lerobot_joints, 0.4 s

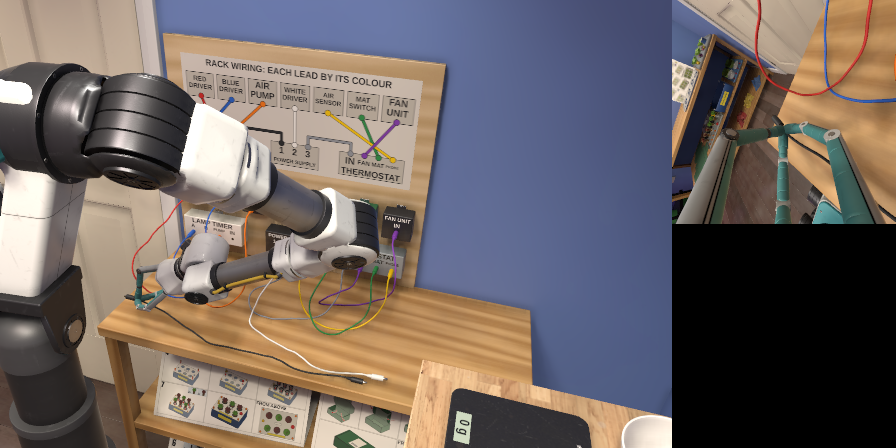R joints 45 38 -105 102 14 -15 -148, 430 88 808, 22 71 -67, -19 -64 -75, 0, tips 0 -4 198, 5 2 200, -5 2 201. Torso joints 514. Base. Camera -521 -507 1629, 86 12 -50, 17 -99 4
{"j1.pos": 45.1, "j2.pos": 38.2, "j3.pos": -105.1, "j4.pos": 101.6, "j5.pos": 13.8, "j6.pos": -15.0, "j7.pos": -148.3, "grip.pos": 0, "thumb_x.pos": 0.0, "thumb_y.pos": -4.1, "thumb_z.pos": 198.2, "index_x.pos": 5.4, "index_y.pos": 1.8, "index_z.pos": 200.3, "middle_x.pos": -5.2, "middle_y.pos": 1.6, "middle_z.pos": 200.5, "t1.pos": 513.7, "forward.pos": 0.0, "left.pos": 0.0, "turn_left.pos": 0.0}

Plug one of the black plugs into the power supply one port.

{"j1.pos": 45.0, "j2.pos": 34.9, "j3.pos": -104.3, "j4.pos": 100.7, "j5.pos": 13.6, "j6.pos": -17.6, "j7.pos": -146.9, "grip.pos": 30, "thumb_x.pos": 0.0, "thumb_y.pos": 23.0, "thumb_z.pos": 185.1, "index_x.pos": -33.7, "index_y.pos": -19.2, "index_z.pos": 176.3, "middle_x.pos": 33.9, "middle_y.pos": -19.5, "middle_z.pos": 176.5, "t1.pos": 513.7, "forward.pos": 0.0, "left.pos": 0.1, "turn_left.pos": 0.0}
